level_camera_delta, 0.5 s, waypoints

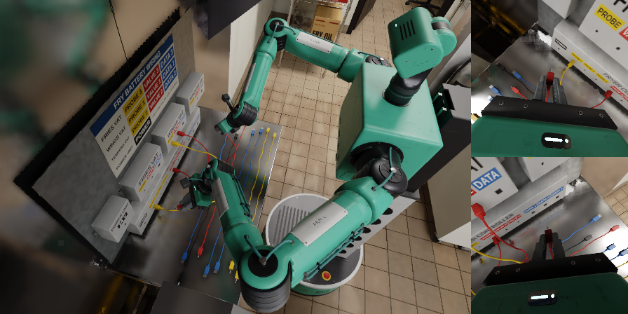R -24 856 812, -47 79 40, 64 0 77, 14. L -133 862 438, -59 79 -16, -26 0 96, 14. Base. Camera 1043, 4 79 61, 100 -5 0

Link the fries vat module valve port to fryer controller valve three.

R432573447499455500486 L468471563500553500486 B500500500
